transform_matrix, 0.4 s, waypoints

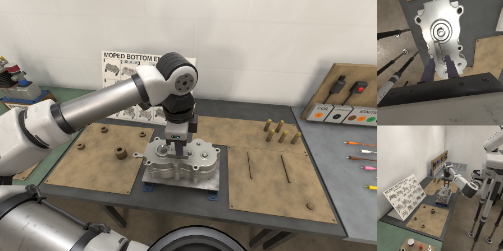R 546 68 1001, 0 0 -100, 100 3 0, 27. Base. Camera 250 10 1388, 70 8 -71, 12 -99 0
matrix: -0.031 1.000 0.002 0.546 1.000 0.031 0.002 0.068 0.002 0.002 -1.000 1.001; gripper: 0.027
base: 0.000 0.000 0.000

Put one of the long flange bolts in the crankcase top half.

matrix: -0.484 0.875 -0.001 0.595 0.875 0.484 0.004 -0.008 0.004 0.001 -1.000 1.003
